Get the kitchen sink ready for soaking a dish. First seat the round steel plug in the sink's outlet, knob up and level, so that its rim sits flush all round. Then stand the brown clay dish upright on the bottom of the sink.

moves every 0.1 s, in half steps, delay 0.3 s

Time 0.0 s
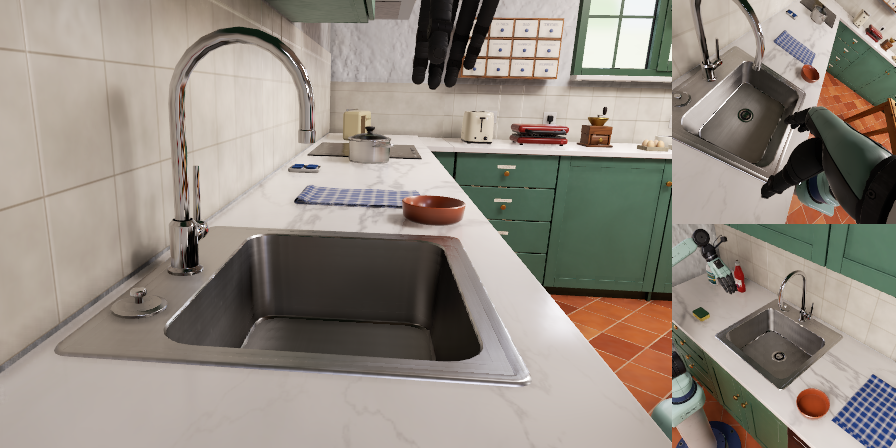C515 R523493375486598488508513599096t515488623i521606624m504606625r487607622l472604602e620470333

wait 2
Ri501500500r500489501l500498501
Ri502500500m501500500r500458494l502476507
Rm502500500r502437467l506446496
Rm502500500r503452448l507440467
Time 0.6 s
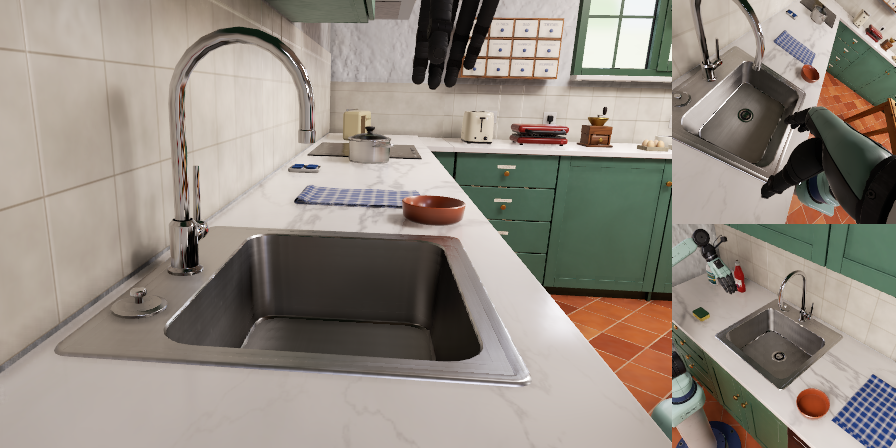C515 R523493375486598488508513599096t515488623i521606624m504606625r487606622l472604602e620470333

Ri501500500l504464455
Rl501491467
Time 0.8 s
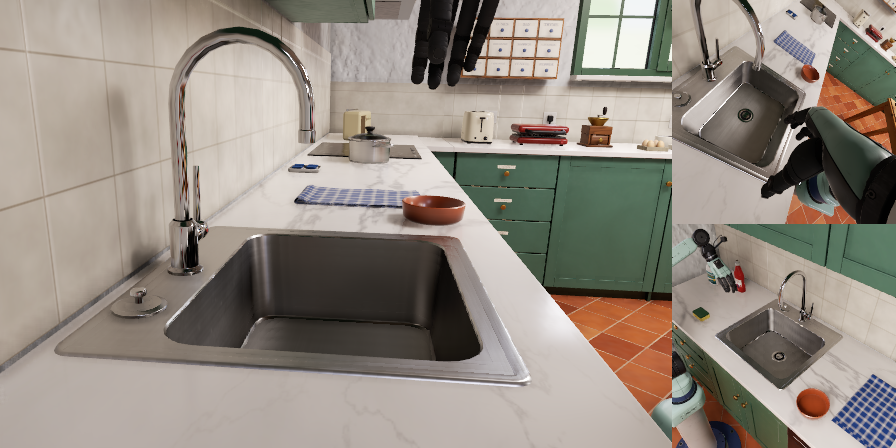C515 R523493375486598488508513599096t515488623i523605624m505606625r487574619l473587608e620470333

Rl500501488
Rt500501500i500499500m500499500r500500495l501501494
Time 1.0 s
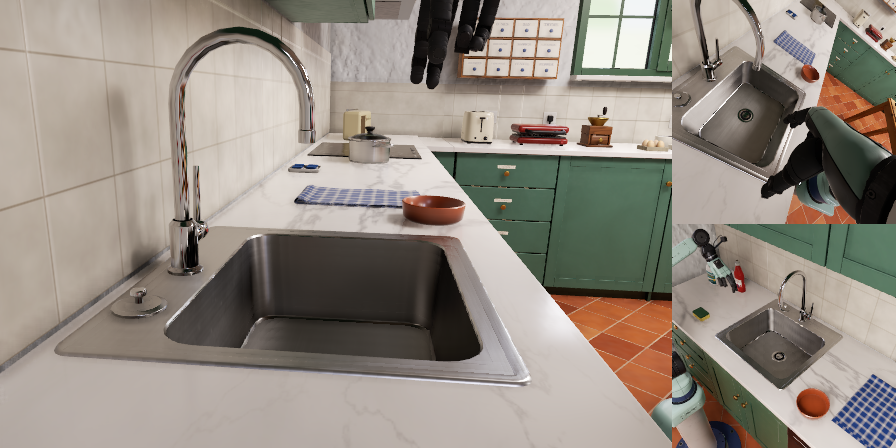C515 R523493375486598488508513599096t515488623i523605624m506606625r490540574l479537575e620470333

R496508502497500503500t500512501i500485501m500488500
R491522508494498508500i500485501
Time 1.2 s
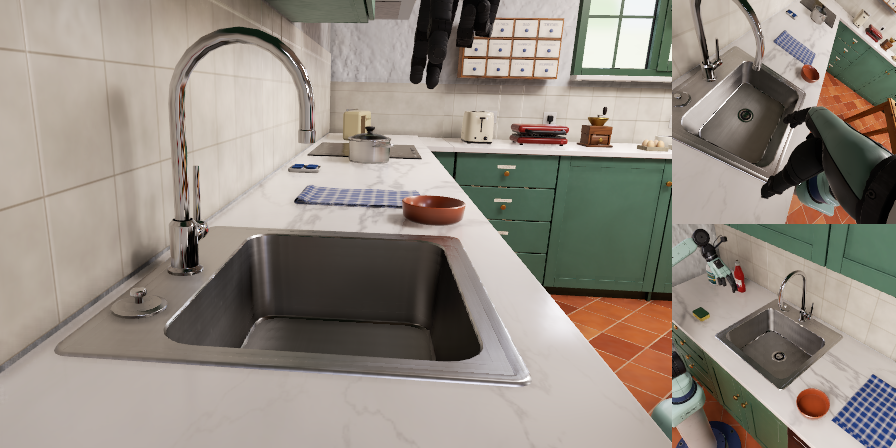C515 R523493375486598488508513599096t515488623i524605624m506606625r490540570l478538563e620470333

R481544513490496515500t500514501i500488500m500488500
R474566520487496523500t500512500i500489500m500488500
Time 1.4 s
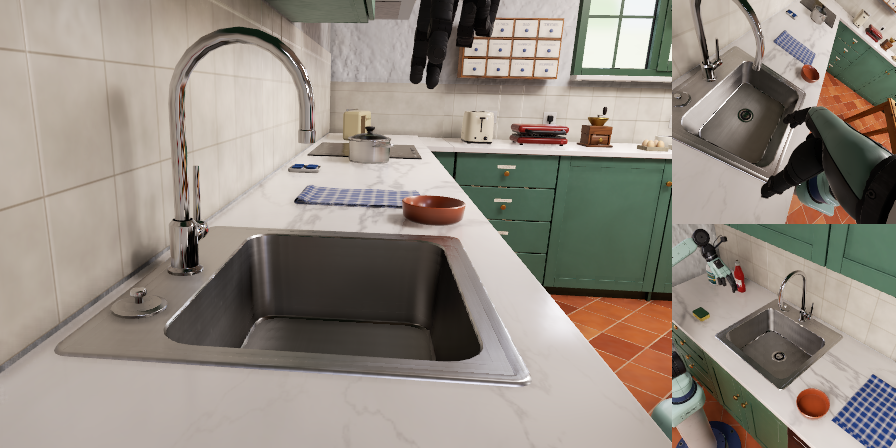C515 R523493375485598488508513599096t515489623i524604625m506605625r490540568l479539561e620470333

R463584524482494529500t500513500i500488500m500488500
R458594530479494535500t500513500i500488500m500488500
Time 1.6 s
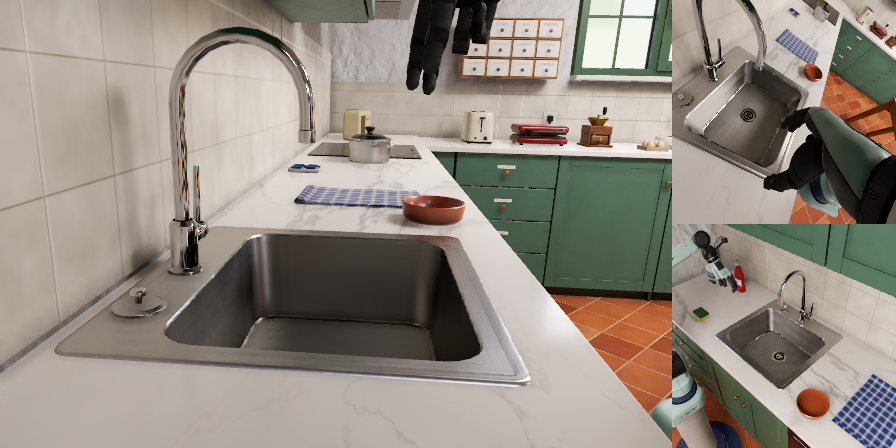C515 R522496376483597486507515599079t515499624i524591625m506595625r490540566l479539560e620470333

R451598532480494538500t500510500i500495500m500489500
R446598531483496540500t500503500i500496500m500495500
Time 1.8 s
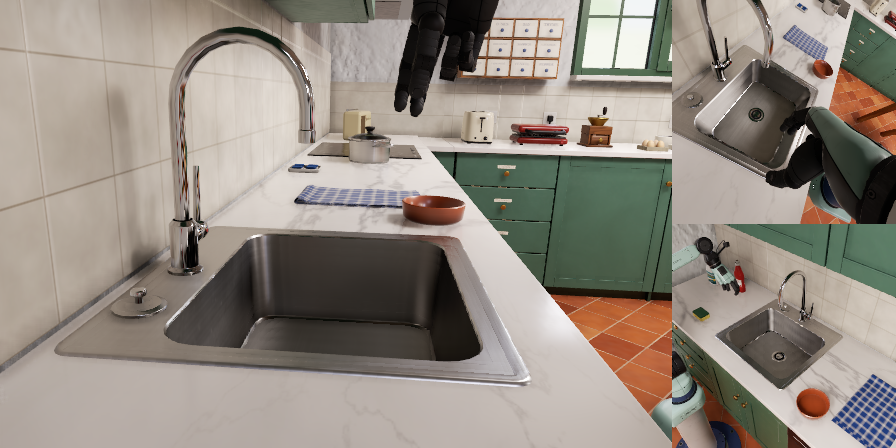C515 R519502378476595481504520598064t515507624i524584625m506587625r490540566l479539559e623469334

R437594534486498540500t500502500m500496500
R428590532490500541500t500503499i500497499m500497499
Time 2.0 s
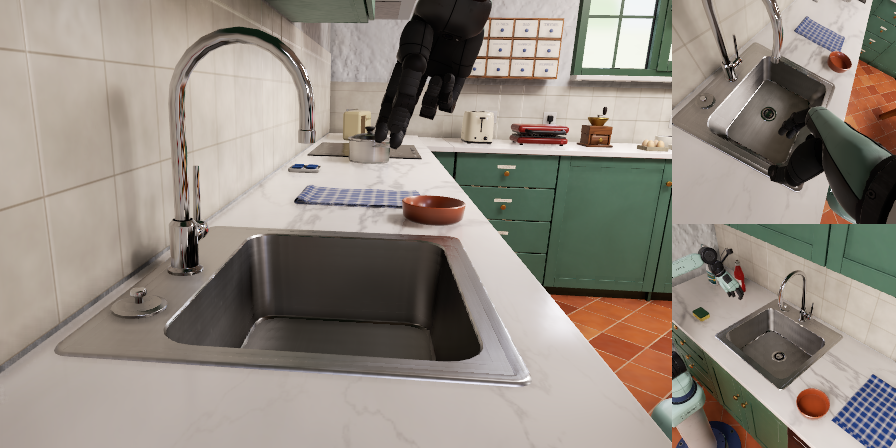C515 R513513381464589473498529596046t515517625i524576625m506578625r490540566l479539559e626467337

R417582533495502537500t501515498i499492499m500492498r500501498l500501498
R408570531501504534500t500505500i500497500m500497500r500501500l500501500
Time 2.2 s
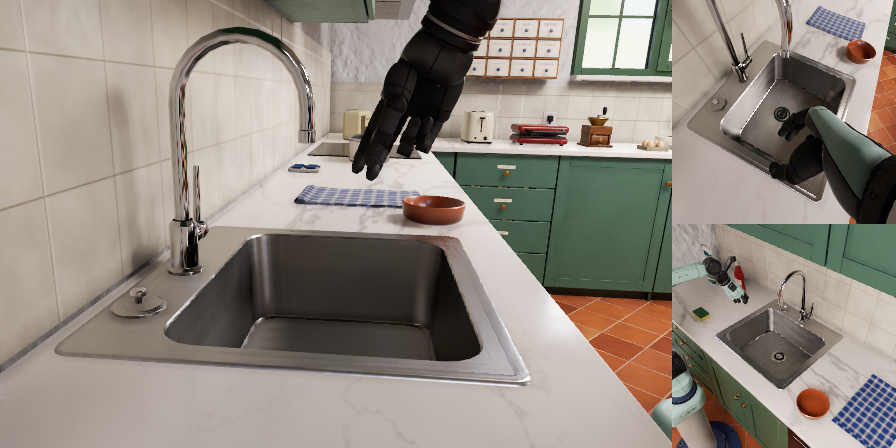C515 R509520383456584469495532595043t515517624i524575625m506576625r490540566l479539559e626467338

R398554531509508528500t500497501i500503501m500502501l500500501
R391540527515510520500r500500501
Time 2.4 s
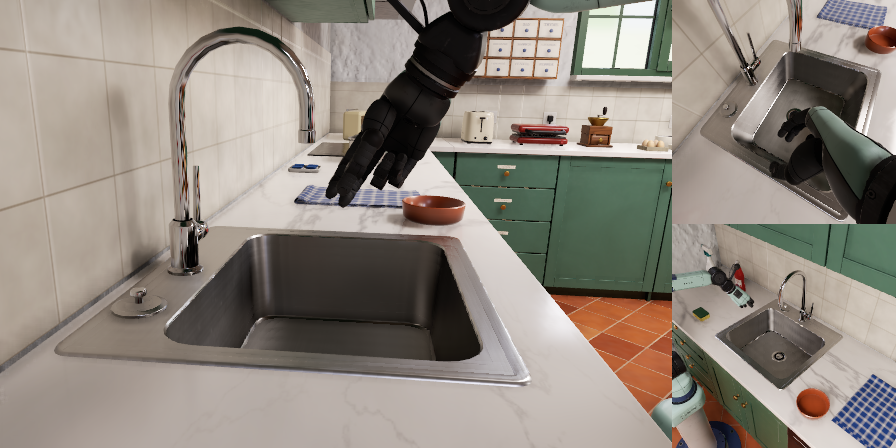C515 R502527385446577466490534594038t515520624i524573625m506573625r490540566l479539559e624466341

R385530525519510508500i500503500
R381524522523510500500
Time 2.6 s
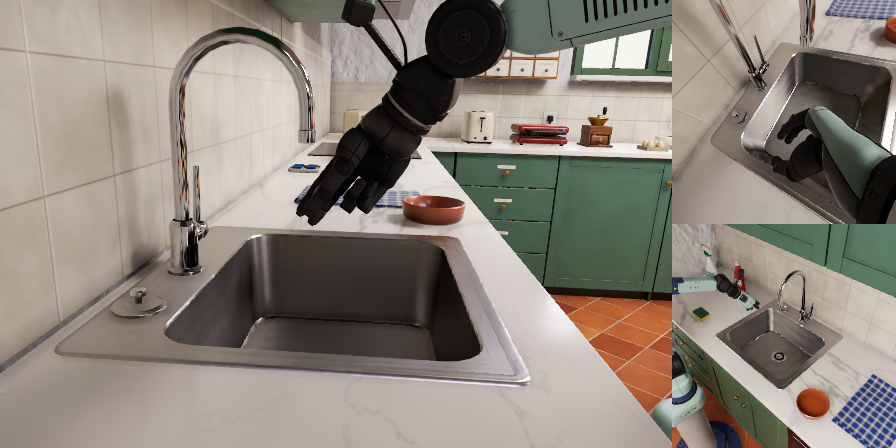C515 R493533388438572467488532594030t515526624i523570625m506571625r490540565l479540559e618466342

R380524521525508492500
R380530521527506483500
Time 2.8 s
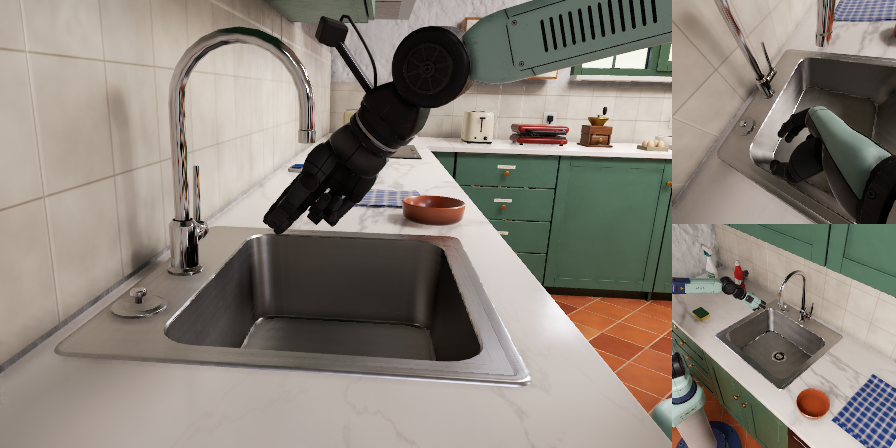C515 R483536391434570473490527596038t515521625i523574626m506573625r490540566l479539560e608469339

R385536525526502477500
R395544525525500476500e381588514
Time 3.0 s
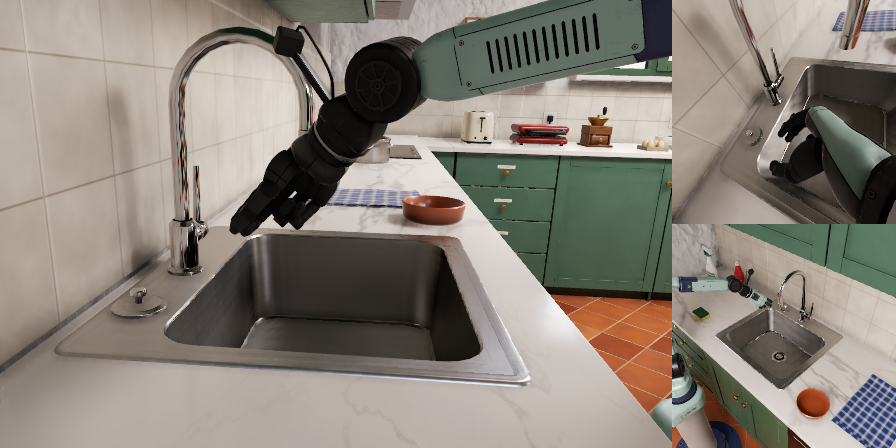C515 R469539394434573482494518598039t515520625i523574625m506574625r490540566l479539560e591480332

R413540525520498478500
R432532520515496481500
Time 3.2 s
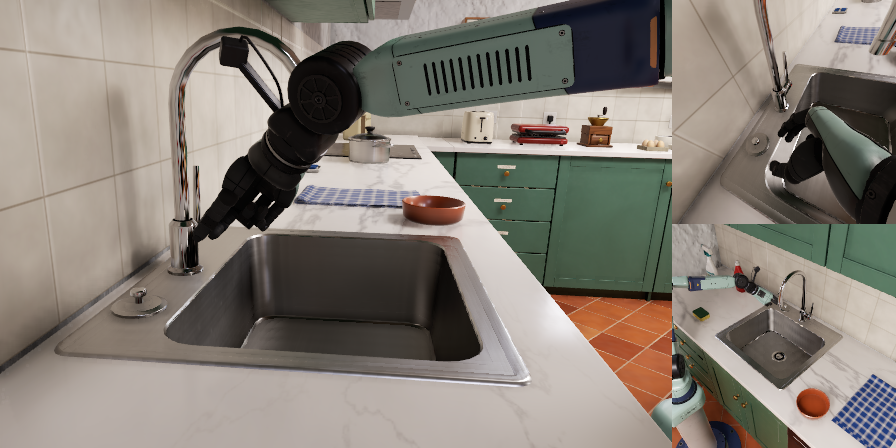C515 R459542396439579489496510599039t515520625i523574625m506574625r490540566l479539560e578489330

R459518513509496489500
R479508506
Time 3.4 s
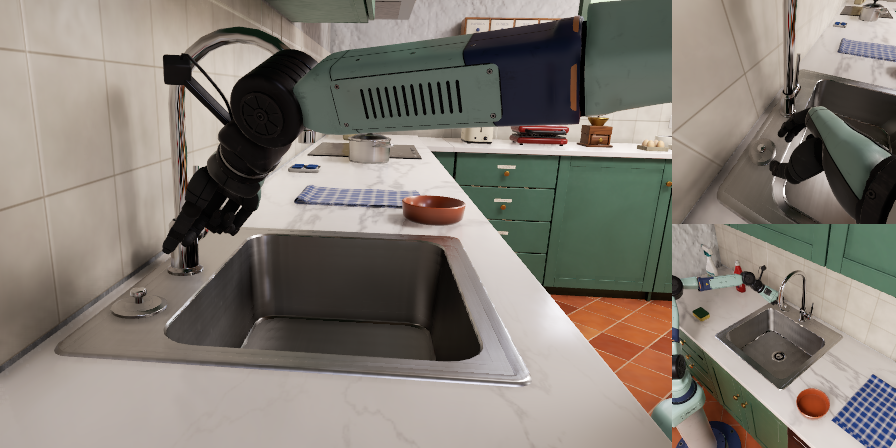C515 R452545398444583493496505600039t515520625i523574625m506574625r490540566l479539560e573493331

hold
hold
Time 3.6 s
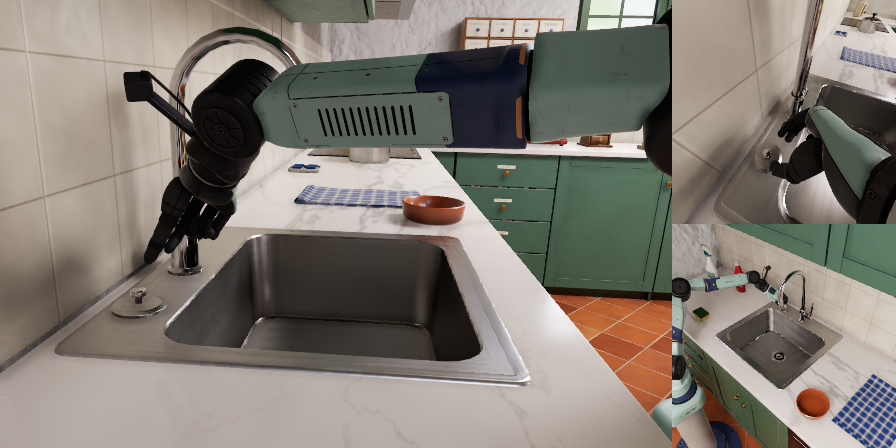C515 R446548401450586497495501600039t515520625i523574625m506574625r490540566l479539560e563500335

hold
R496510499
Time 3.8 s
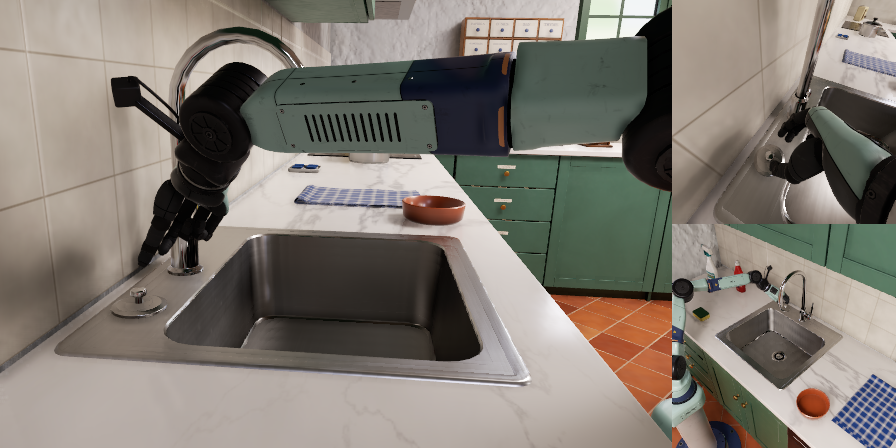C515 R445549401450587497494500600039t515520625i523574625m506574625r490540566l479539560e563500336

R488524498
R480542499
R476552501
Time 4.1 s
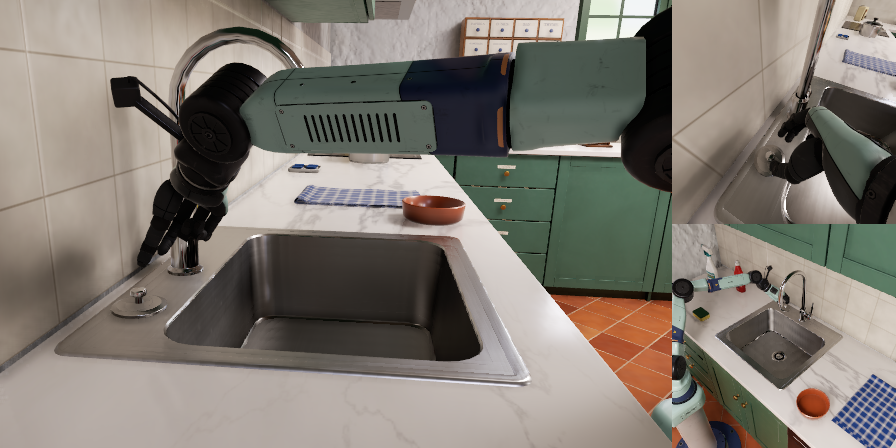C515 R445549401450586497494500600039t515520625i523574625m506574625r490540566l479539560e562501336

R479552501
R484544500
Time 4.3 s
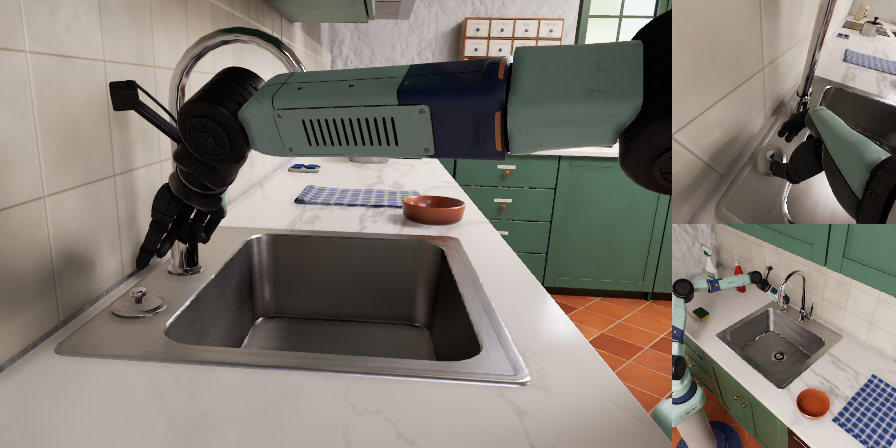C515 R444551401450586497494500600039t515520625i523574625m506574625r490540566l479539560e561503336

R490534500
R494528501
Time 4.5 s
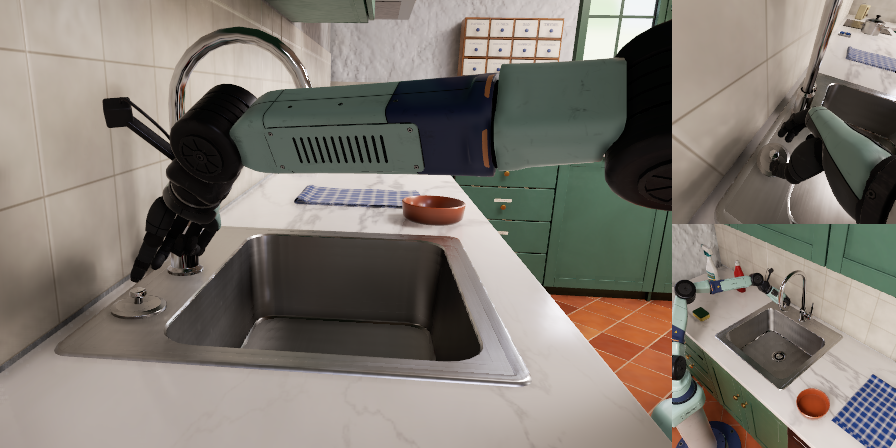C515 R442556401450587497494500600039t515520625i523574625m506574625r490540566l479539560e558506336

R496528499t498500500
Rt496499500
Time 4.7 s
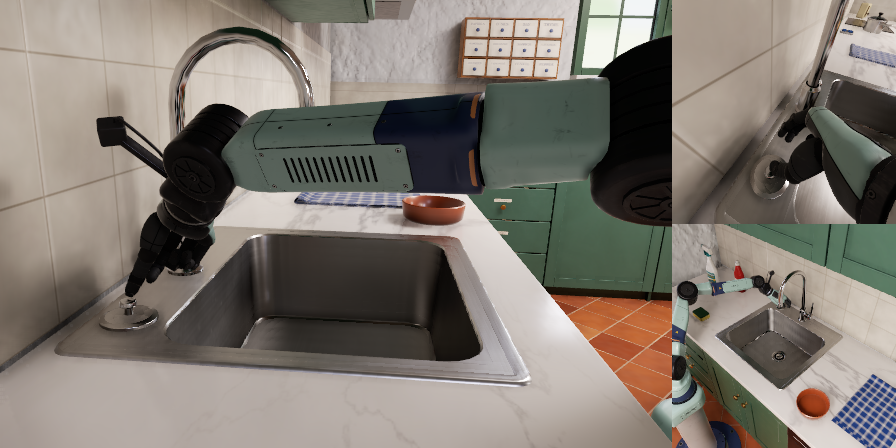C515 R440559401449586497494500600039t517520625i523574625m506574625r490540566l479539560e558507336

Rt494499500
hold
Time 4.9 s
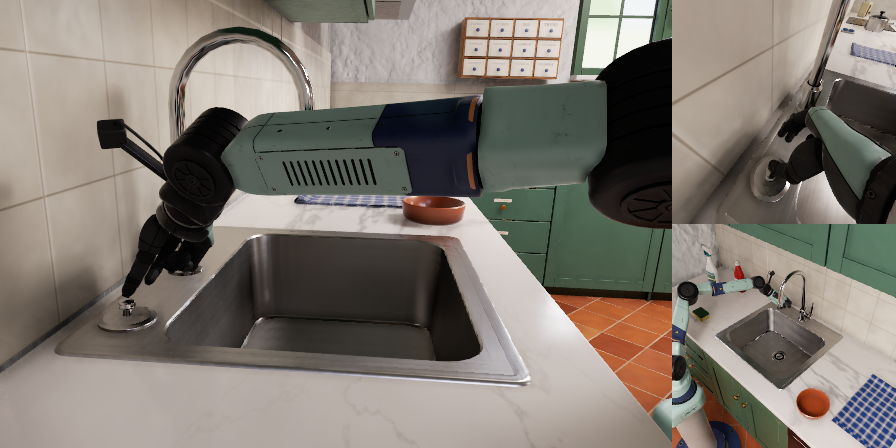C515 R440559401449586496494501600039t518520624i523574625m506574625r490540566l479539560e558507336

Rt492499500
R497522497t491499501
